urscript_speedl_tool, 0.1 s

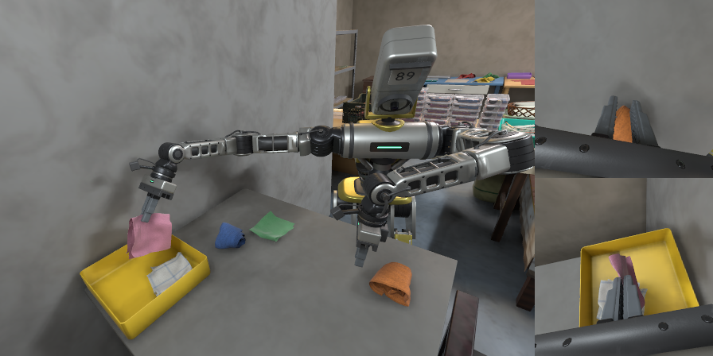R -400 423 631, -39 73 -56, -80 3 60, 3. L 202 525 518, -15 99 -4, 31 8 95, 20. Base. Camera 637, -4 45 89, 100 8 0

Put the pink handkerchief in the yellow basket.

speedl(in_tool([-0.028, 0.076, 0.052, -0.06, 0.00, -0.01]), a=5) # right
rq_move(247) # right
speedl(in_tool([0.000, 0.000, 0.000, 0.00, 0.00, 0.00]), a=5) # left
rq_move(209) # left
set_base([0.000, 0.000, 0.00])
